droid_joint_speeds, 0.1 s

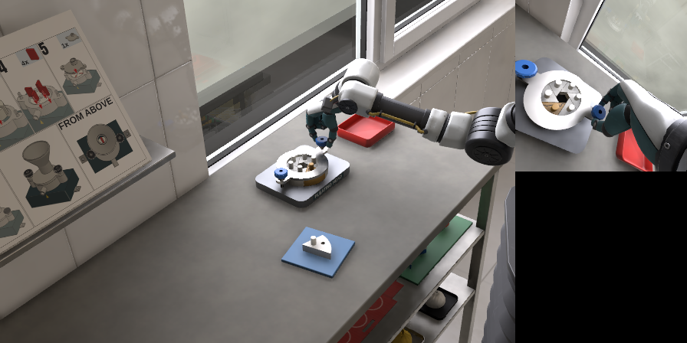R joints 25 27 78 12 -70 22, 552 -474 75, 0 0 -100, 89 -45 0, 16, tips 15 25 124, 15 67 125, 6 45 65, -10 42 58, -21 41 53. Torso joints 448. Base. Camera 272 897 972, 26 -78 -57, -96 -26 -8

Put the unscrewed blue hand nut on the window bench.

[0.02, 0.01, 0.02, 0.01, -0.05, 0.00, 0.99, 0.000, 0.000, 0.000, 0.000, 0.000, 0.000, 0.000, 0.000, 0.000, 0.000, 0.000, 0.000, 0.000, 0.000, 0.000, 0.000, 0.000, 0.000, 0.00]
